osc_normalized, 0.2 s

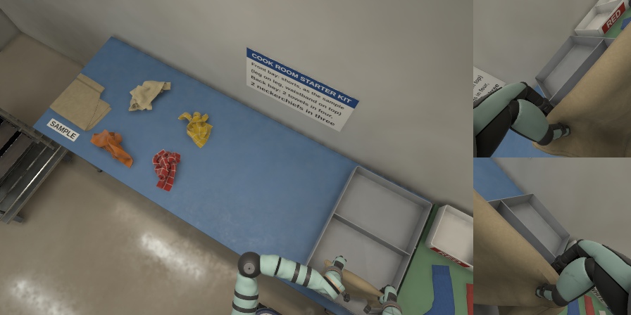R 517 -144 264, 0 0 -100, 100 -2 0, 7, tips 12 19 104, 18 39 104, 4 39 106. L 521 53 265, 0 0 -100, -100 7 0, 3, tips 16 -21 105, 18 -38 104, 4 -36 104. Base. Camera 286 338 1707, 28 19 -94, 50 -86 -2

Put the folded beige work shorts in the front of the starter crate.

[0.032, 0.002, -0.105, 0.000, 0.000, 0.000, 1.00, 0.000, 0.000, 0.000, 0.000, 0.000, 0.000, 0.000, 0.000, 0.000, 0.031, 0.001, -0.105, 0.000, 0.000, 0.000, 1.00, 0.000, 0.000, 0.000, 0.000, 0.000, 0.000, 0.000, 0.000, 0.000, 0.000, 0.000, 0.000]
